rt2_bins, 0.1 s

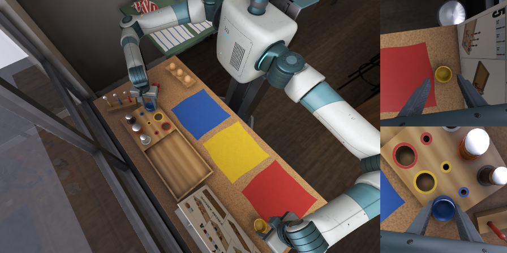R 555 -104 44, 0 0 -100, 80 -60 0, 52. L 415 672 108, 0 0 -100, 99 14 0, 66. Base. Camera 629 463 892, -22 -37 -91, -86 52 -1

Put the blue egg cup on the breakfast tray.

0 128 128 128 128 128 128 116 128 128 128 128 128 128 123 128 128 128
